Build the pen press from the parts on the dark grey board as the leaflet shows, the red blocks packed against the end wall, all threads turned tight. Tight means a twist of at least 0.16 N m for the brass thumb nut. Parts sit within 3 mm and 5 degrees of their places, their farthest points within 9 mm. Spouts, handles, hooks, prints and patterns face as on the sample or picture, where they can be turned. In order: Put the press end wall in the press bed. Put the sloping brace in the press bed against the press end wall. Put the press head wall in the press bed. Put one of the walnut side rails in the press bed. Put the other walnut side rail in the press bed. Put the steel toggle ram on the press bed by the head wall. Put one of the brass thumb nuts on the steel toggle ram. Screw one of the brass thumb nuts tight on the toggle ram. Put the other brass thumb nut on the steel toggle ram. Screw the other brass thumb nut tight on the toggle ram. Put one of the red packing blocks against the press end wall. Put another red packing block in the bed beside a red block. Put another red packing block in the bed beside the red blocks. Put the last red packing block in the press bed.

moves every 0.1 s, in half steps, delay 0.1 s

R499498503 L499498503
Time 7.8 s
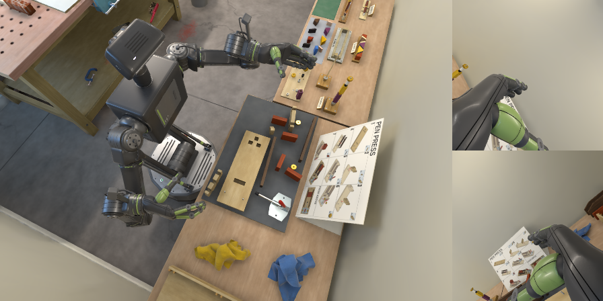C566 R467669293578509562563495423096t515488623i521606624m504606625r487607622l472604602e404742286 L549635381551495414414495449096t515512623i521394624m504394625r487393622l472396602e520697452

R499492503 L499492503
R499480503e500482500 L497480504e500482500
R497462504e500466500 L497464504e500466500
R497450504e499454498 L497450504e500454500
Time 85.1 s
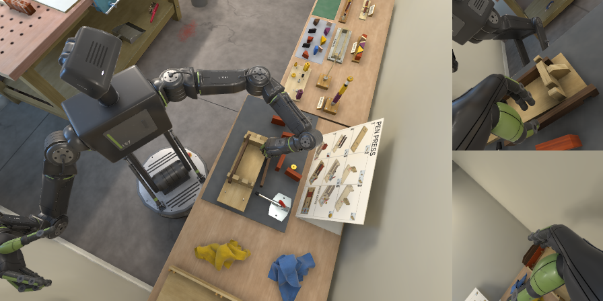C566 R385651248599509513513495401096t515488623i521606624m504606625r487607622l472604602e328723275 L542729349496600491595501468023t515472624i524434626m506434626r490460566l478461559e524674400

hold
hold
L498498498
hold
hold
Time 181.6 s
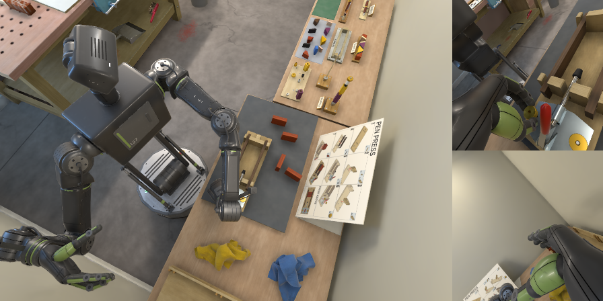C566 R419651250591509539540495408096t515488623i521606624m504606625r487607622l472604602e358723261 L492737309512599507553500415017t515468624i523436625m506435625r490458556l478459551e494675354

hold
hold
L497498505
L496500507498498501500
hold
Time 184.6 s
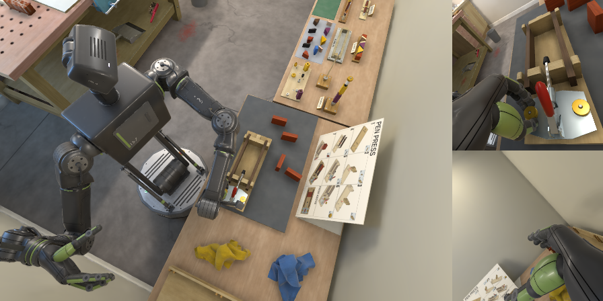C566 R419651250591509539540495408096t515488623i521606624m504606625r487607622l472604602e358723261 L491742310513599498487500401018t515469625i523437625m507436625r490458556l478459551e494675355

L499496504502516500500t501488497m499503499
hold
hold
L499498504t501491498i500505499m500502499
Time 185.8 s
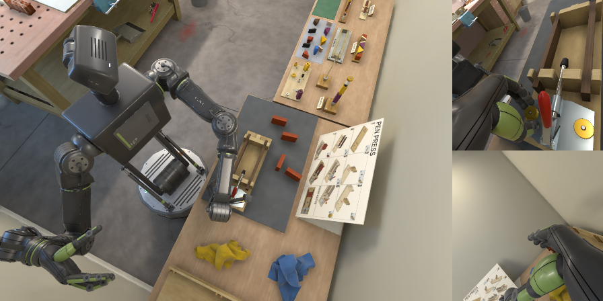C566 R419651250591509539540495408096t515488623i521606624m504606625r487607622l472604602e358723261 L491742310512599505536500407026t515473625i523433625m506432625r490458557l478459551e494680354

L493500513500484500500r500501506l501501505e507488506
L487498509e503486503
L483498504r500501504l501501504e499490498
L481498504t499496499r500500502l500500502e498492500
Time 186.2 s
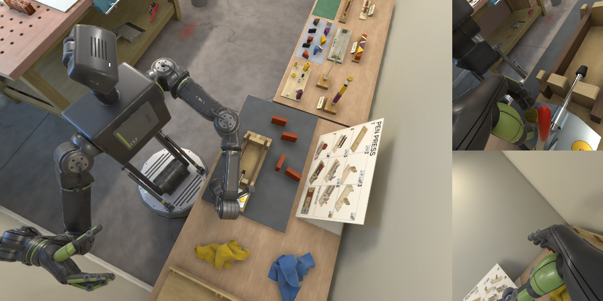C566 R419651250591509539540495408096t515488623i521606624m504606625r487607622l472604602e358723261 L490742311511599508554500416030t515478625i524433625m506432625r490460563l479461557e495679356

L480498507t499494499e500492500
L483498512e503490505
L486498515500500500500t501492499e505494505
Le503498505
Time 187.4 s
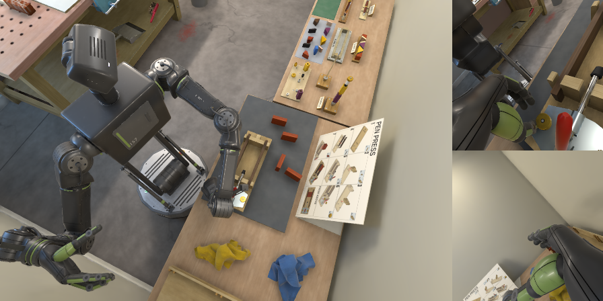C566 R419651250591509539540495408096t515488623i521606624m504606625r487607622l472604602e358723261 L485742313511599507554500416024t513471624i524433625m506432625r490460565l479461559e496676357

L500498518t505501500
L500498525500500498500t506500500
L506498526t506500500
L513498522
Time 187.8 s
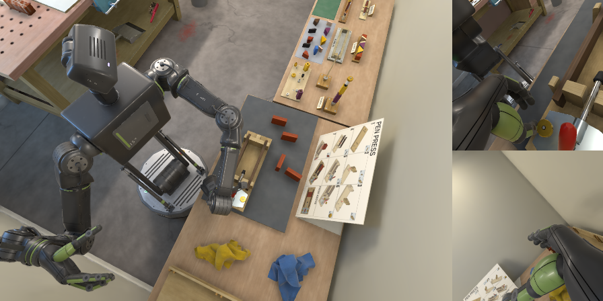C566 R419651250591509539540495408096t515488623i521606624m504606625r487607622l472604602e358723261 L484742315511599508554500416025t514473624i524433625m506432625r490460565l479461559e497676359

L520498517t506502500
L522500511t505504501
L523500506t503506501
L523498499t501507501
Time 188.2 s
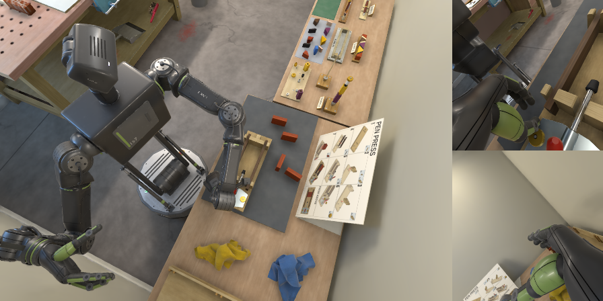C566 R419651251591509540540495409096t515488623i521606624m504606625r487607622l472604602e358723261 L487742319512599508554500416022t519470624i524433625m506432625r490460565l479461559e500676362

L520498495t499507501
L513498489t497506501
L508498485t496504501
L502498482t496502500
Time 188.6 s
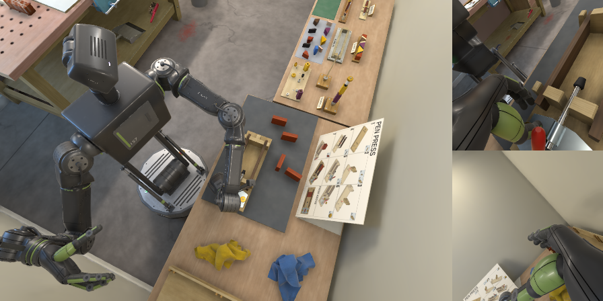C566 R419651250591509539540495408096t515488623i521606624m504606625r487607622l472604602e358723261 L491742317512599508554500416029t519477625i524433625m506432625r490460565l479461559e499676361

L496498483t496500500
L489498485t496499500
L484498488t496498500
L482498491t495497499
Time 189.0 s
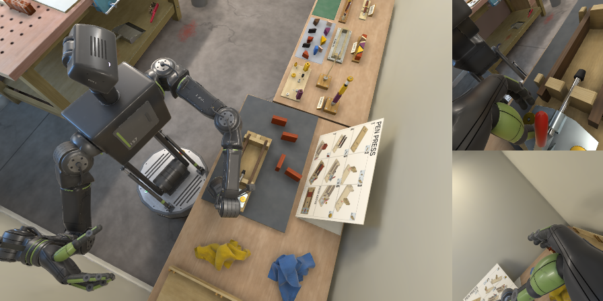C566 R419651250591509539540495408096t515488623i521606624m504606625r487607622l472604602e358723261 L491742313512599508554500416031t517479625i524433625m506432625r490460565l479461559e496677357

L478498499t496495499
L478498507t497494499
L480498514t499493499
L486498517t501493499
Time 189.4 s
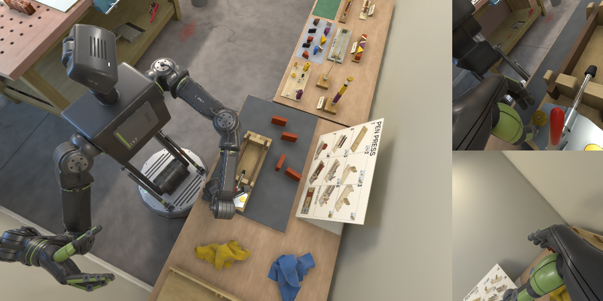C566 R419651250591509539540495408096t515488623i521606624m504606625r487607622l472604602e358723261 L486742312512599508554500416030t512478625i524433625m506432625r490460565l479461559e495677356

L490498522t502493499
L496498524t503494499
L505498524t504496500
L509498521t505498500
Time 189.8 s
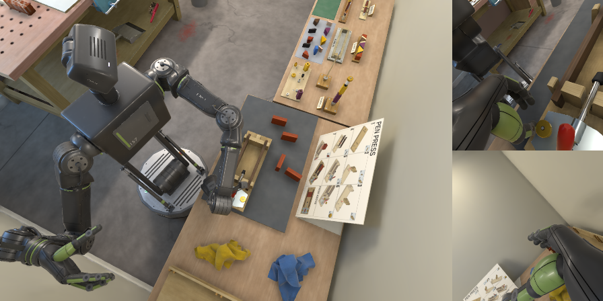C566 R419651250591509539540495408096t515488623i521606624m504606625r487607622l472604602e358723261 L484742316512599508554500416024t512471624i524433625m506432625r490460565l479461559e498676359

L516498518t505500500
L520500511t504503501
L521500505t503504501
L519500498t502506501
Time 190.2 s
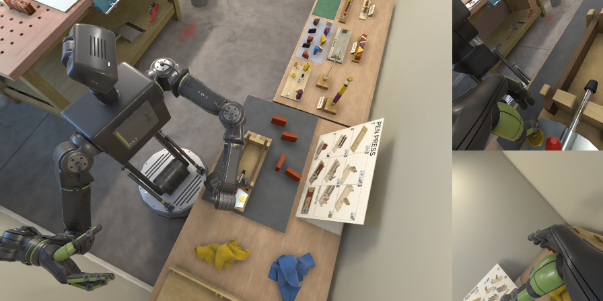C566 R419651250591509539540495409096t515488623i521606624m504606625r487607622l472604602e358723261 L488742319512599508554500416021t516468623i524433625m506432625r490460565l479461559e500676362

L518498494t501507501
L513498489t499508501
L508498483t498507501
L502500482t497506501
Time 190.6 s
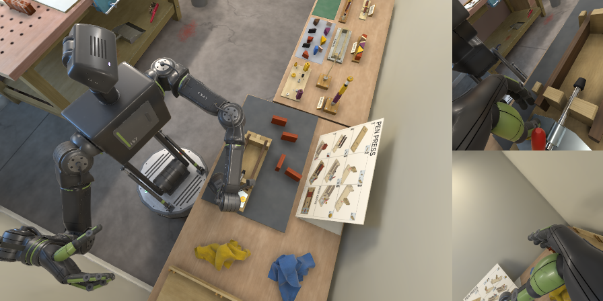C566 R419651250591509539540495408096t515488623i521606624m504606625r487607622l472604602e358723261 L492742317512599508554500416025t519473624i524433625m506432625r490460565l479461559e499676361

L496498481t496505501
L490498483
L482498488t495501500
L481498493t496499500
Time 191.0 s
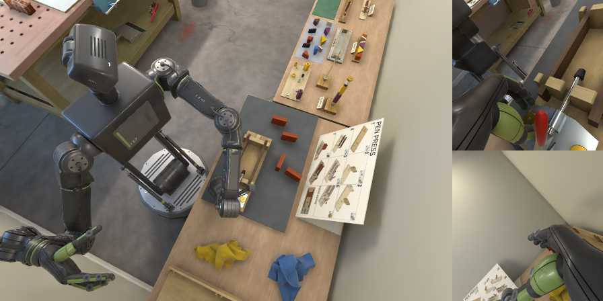C566 R419651250591509539540495408096t515488623i521606624m504606625r487607622l472604602e358723261 L491742312512599508554500416032t517479625i524433625m506432625r490460565l479461559e496677357

L480498499t497496499
L480498507t498495499
L483498512t500495499
L486498517t501494499
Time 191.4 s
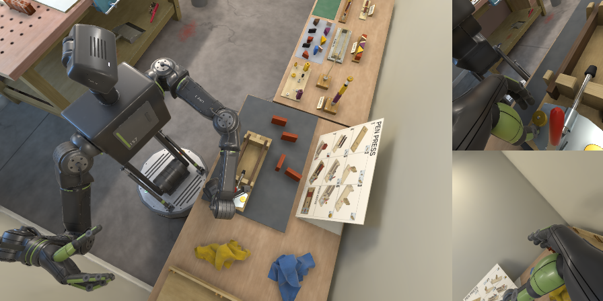C566 R419651250591509539540495408096t515488623i521606624m504606625r487607622l472604602e358723261 L486742312512599508554500416032t512479625i524433625m506432625r490460565l479461559e495677356

L490498522t502493499
L496498524t503493499
L505498524t504494499
L509498521t505497500
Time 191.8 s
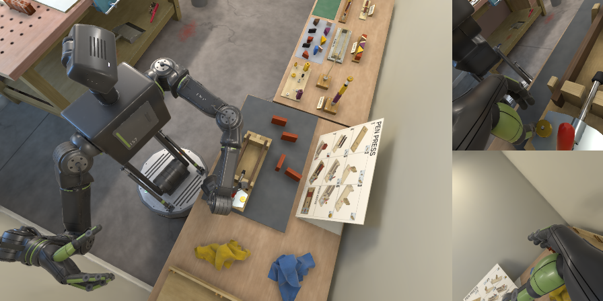C566 R419651250591509539540495408096t515488623i521606624m504606625r487607622l472604602e358723261 L484742316512599508554500416025t511473624i524433625m506432625r490460565l479461559e498676359

L516498518
L519498513t505501501
L523498508t504503501
L523498499t503505501
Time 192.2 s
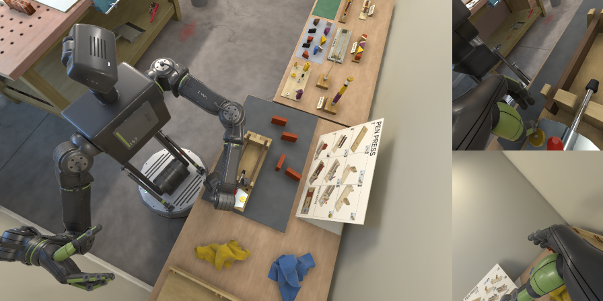C566 R419651250591509539540495409096t515488623i521606624m504606625r487607622l472604602e358723261 L487742319512599508554500416021t516469623i524433625m506432625r490460565l479461559e500676362

L520498493t502506501
L513500489t500506501
L508500485t498506501
L502498482t497505501
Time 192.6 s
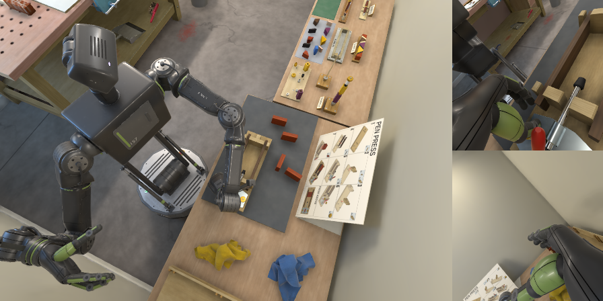C566 R419651250591509539540495408096t515488623i521606624m504606625r487607622l472604602e358723261 L492742317512599508554500416025t519473624i524433625m506432625r490460565l479461559e499676361

L496498481
L490498483t496503500
L482498488t496501500
L481498493t495499500
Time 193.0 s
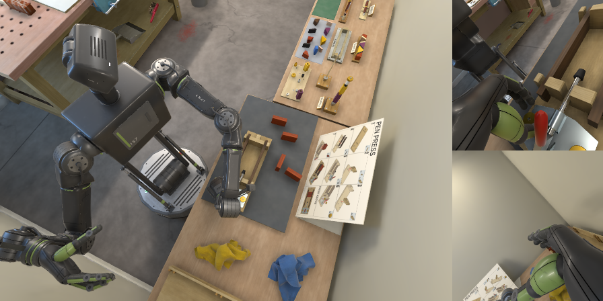C566 R419651250591509539540495408096t515488623i521606624m504606625r487607622l472604602e358723261 L491742312512599508554500416031t518478625i524433625m506432625r490460565l479461559e496677357

L480498499t495497499
L478498507t497495499
L481498512t498494499
L487498513t500493499
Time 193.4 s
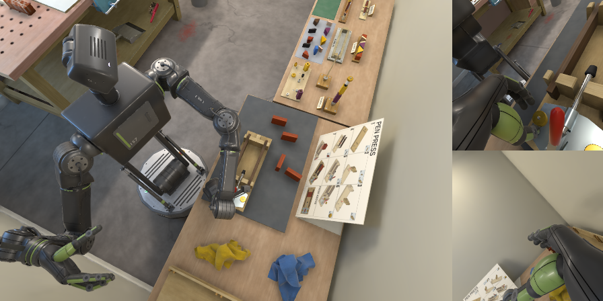C566 R419651250591509539540495408096t515488623i521606624m504606625r487607622l472604602e358723261 L486742312512599508554500416032t512479625i524433625m506432625r490460565l479461559e495677356

Lt502493499
L499498506t503493499
Lt503494499
Lt504495499
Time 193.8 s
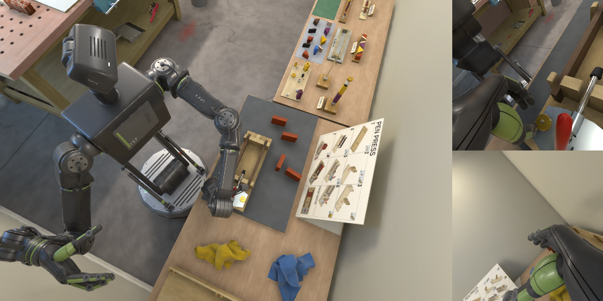C566 R419651250591509539540495408096t515488623i521606624m504606625r487607622l472604602e358723261 L485742313512599508554500416027t512474624i524433625m506432625r490460565l479461559e496677357

Lt504497500
Lt505498500
L501496504
L499496512t505499500
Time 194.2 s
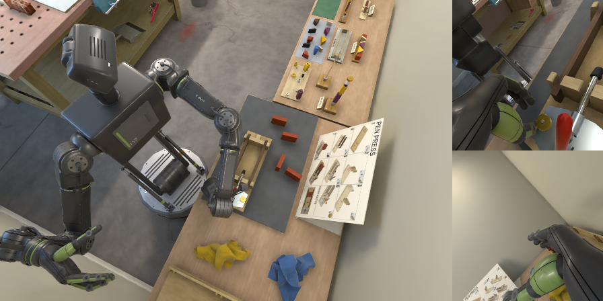C566 R419651250591509539540495408096t515488623i521606624m504606625r487607622l472604602e358723261 L485742313512599508554500416025t513472624i524433625m506432625r490460565l479461559e496677357

L499498520t506499500
L503498523
L509498523t506500500
L516498520t506501501
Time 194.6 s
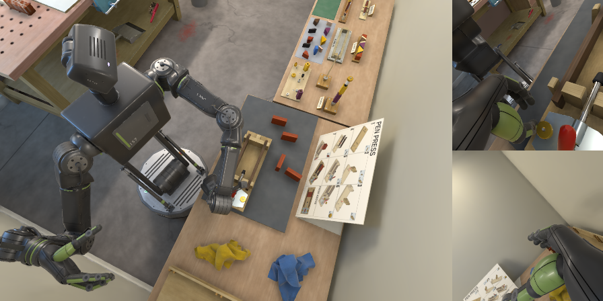C566 R419651250591509539540495408096t515488623i521606624m504606625r487607622l472604602e358723261 L484742316512599508554500416023t513471624i524433625m506432625r490460565l479461559e498677359

L519498515t506504501
L520498509
L520500503t502506501
L519500496t499505501
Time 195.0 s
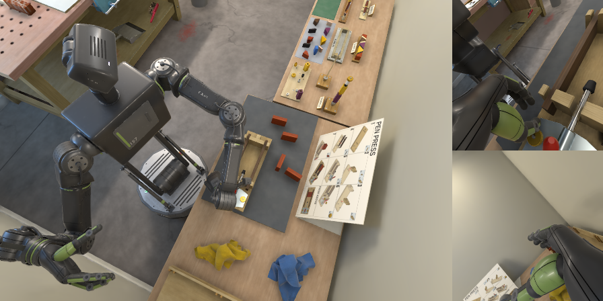C566 R420651250591509540540495409096t515488623i521606624m504606625r487607622l472604602e358723261 L488742319512599508554500416024t520472624i524433625m506432625r490460565l479461559e500676362

L514498493t497504501
L511498488t496503500
L506498485t496502500
L500498482t495502500
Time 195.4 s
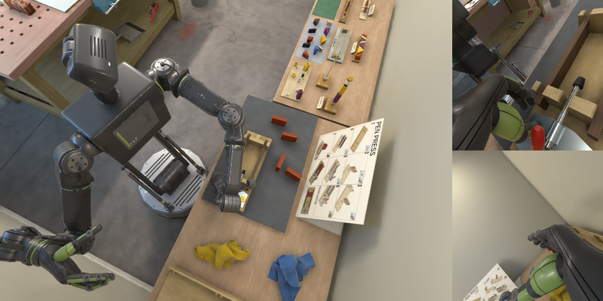C566 R419651250591509539540495408096t515488623i521606624m504606625r487607622l472604602e358723261 L492742316512599508554500416027t518475625i524433625m506432625r490460565l479461559e499676361

L494498482
L487498485t495501500
L482498488t495499500
L479498493
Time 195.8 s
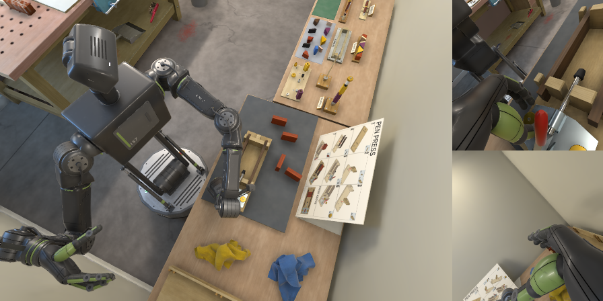C566 R419651250591509539540495408096t515488623i521606624m504606625r487607622l472604602e358723261 L491742312512599508554500416031t516478625i524433625m506432625r490460565l479461559e496677357

L477498501t496496499
L480498507t498495499
L483496512t499494499
L486496517t501494499
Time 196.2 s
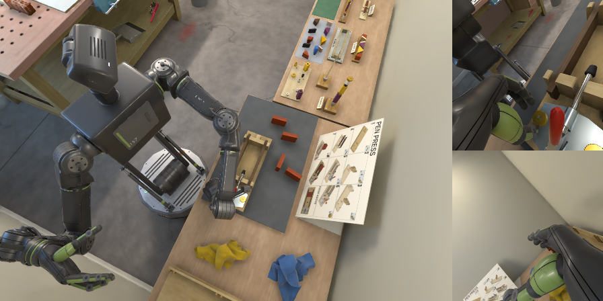C566 R419651250591509539540495408096t515488623i521606624m504606625r487607622l472604602e358723261 L486742312512599508554500416030t511478625i524433625m506432625r490460565l479461559e495677356

L490498522t502494499
L496498524t504495499
L503498523t504497500
L509498521t505498500
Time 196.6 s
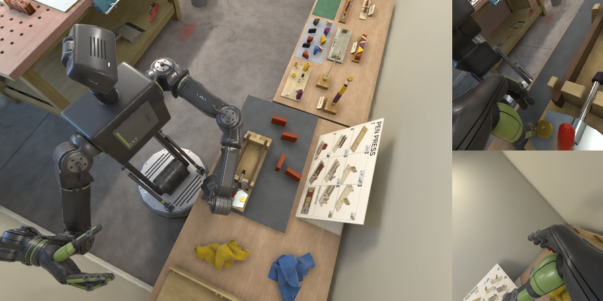C566 R419651250591509539540495408096t515488623i521606624m504606625r487607622l472604602e358723261 L484742316512599508554500416024t512472624i524433625m506432625r490460565l479461559e498677359

L516500518
L519500513t505502501
L521498507t504504501
L520498501
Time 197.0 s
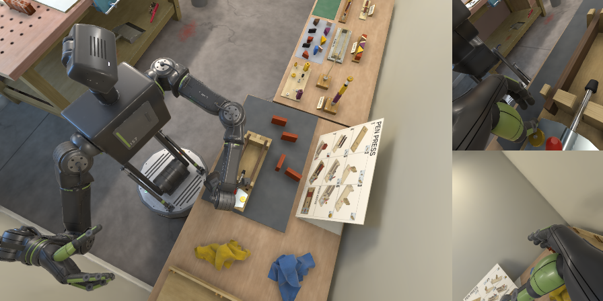C566 R419651250591509539540495409096t515488623i521606624m504606625r487607622l472604602e358723261 L488742319512599508554500416022t516470624i524433625m506432625r490460565l479461559e500676362

L520498495t501505501
L513498489t500504501
L510498486t498504500
L504498483t497502500
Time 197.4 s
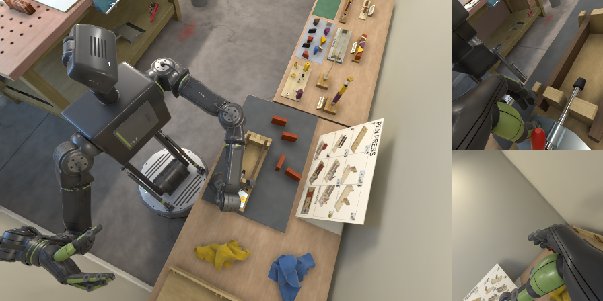C566 R419651250591509539540495408096t515488623i521606624m504606625r487607622l472604602e358723261 L492742317512599508554500416026t519473625i524433625m506432625r490460565l479461559e499677361

L498498481
L492498484t497500500
L487498485t496500500
L493498486
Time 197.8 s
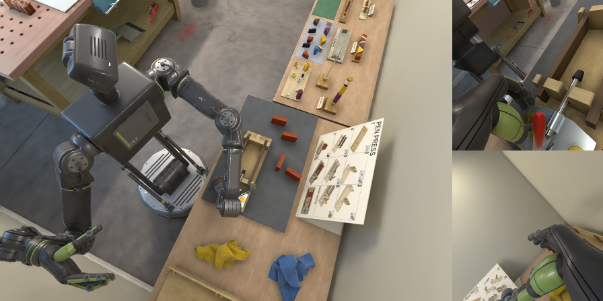C566 R420651250591509539540495408096t515488623i521606624m504606625r487607622l472604602e358723261 L491742313512599508554500416029t518476625i524433625m506432625r490460565l479461559e496677357

L499498487t496498499
L503498495t497498499
Lt500499500l500500501
Lt502499500r500500501
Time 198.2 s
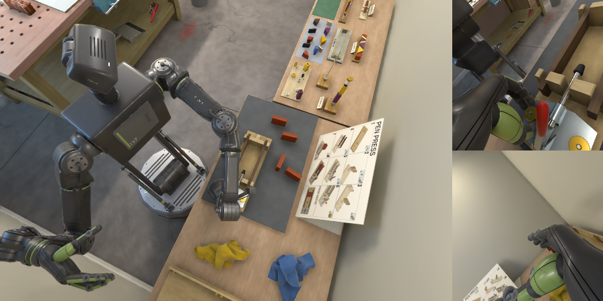C566 R419651250591509539540495408096t515488623i521606624m504606625r487607622l472604602e358723261 L491742310512599508554500416027t513475624i524433625m506432625r490460565l479461559e494678354

hold
Lt501495500i500505500m500504500
L500500502
Li500505500m500504500
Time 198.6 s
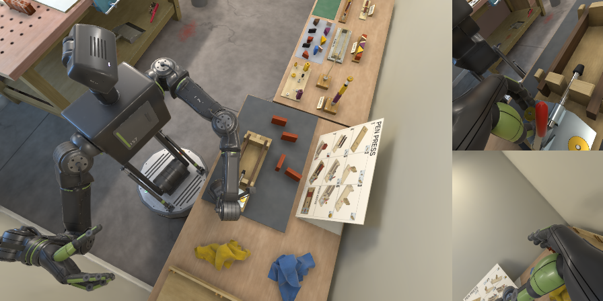C566 R419651250591509539540495408096t515488623i521606624m504606625r487607622l472604602e358723261 L491742310512599508554500416022t515472624i524435625m506435625r490460566l478461560e494678354

L500500502500500502500t500496499m500501499
L500500502500506502500t501485495i499507497m500506497r500500498l501500498e498512500
L497500503500534500500t503474490i498512495m500511495r500500497e497514497
L497500505500562500500t503472489i497514495m500513495l501500497
